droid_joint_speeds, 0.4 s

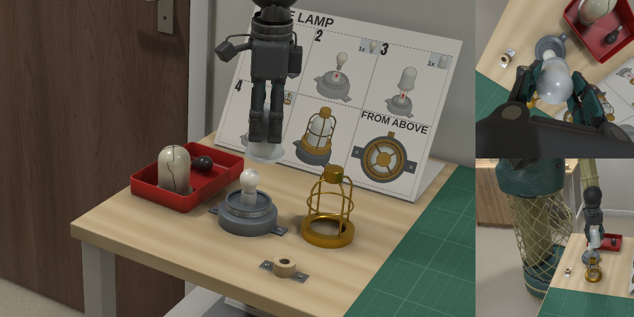R joints 135 -4 -19 113 -143 29 -1, 669 -357 172, 1 0 -100, 68 73 1, 54. Torso joints 719. Camera -117 -1219 678, 58 69 -44, 78 -63 5

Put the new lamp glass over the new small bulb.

[0.01, -0.02, -0.02, 0.14, 0.19, -0.09, -0.58, 0.55, -0.001]
